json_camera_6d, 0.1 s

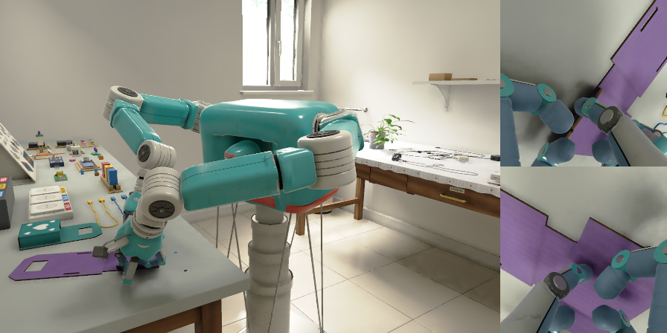R -267 184 803, -23 97 -9, 96 21 -19, 5, tips 0 1 123, 19 0 91, 0 19 91, -19 0 91. L -244 197 706, -46 71 54, -88 -31 -35, 4, tips 0 -1 123, 19 0 91, 0 -19 91, -19 0 91. Base. Camera 375, 0 -98 -22
{"right": {"position": [-0.267, 0.184, 0.803], "rotation": [0.164, 0.133, 0.977, 0.958, 0.214, -0.190], "gripper": 0.005, "thumb": [0.000, 0.001, 0.123], "index": [0.019, 0.000, 0.091], "middle": [0.000, 0.019, 0.091], "ring": [-0.019, 0.000, 0.091]}, "left": {"position": [-0.244, 0.197, 0.706], "rotation": [0.077, 0.635, -0.768, -0.884, -0.313, -0.348], "gripper": 0.004, "thumb": [0.000, -0.001, 0.123], "index": [0.019, 0.000, 0.091], "middle": [0.000, -0.019, 0.091], "ring": [-0.019, 0.000, 0.091]}, "base": [0.000, 0.000, 0.000]}

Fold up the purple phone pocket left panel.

{"right": {"position": [-0.267, 0.193, 0.805], "rotation": [0.164, 0.126, 0.978, 0.960, 0.209, -0.188], "gripper": 0.009, "thumb": [0.000, -0.004, 0.125], "index": [0.020, 0.000, 0.091], "middle": [0.000, 0.019, 0.092], "ring": [-0.020, 0.000, 0.091]}, "left": {"position": [-0.247, 0.188, 0.716], "rotation": [0.071, 0.663, -0.745, -0.887, -0.299, -0.351], "gripper": 0.006, "thumb": [0.000, 0.000, 0.123], "index": [0.018, 0.000, 0.092], "middle": [0.000, -0.020, 0.092], "ring": [-0.018, 0.000, 0.092]}, "base": [0.000, 0.000, 0.000]}
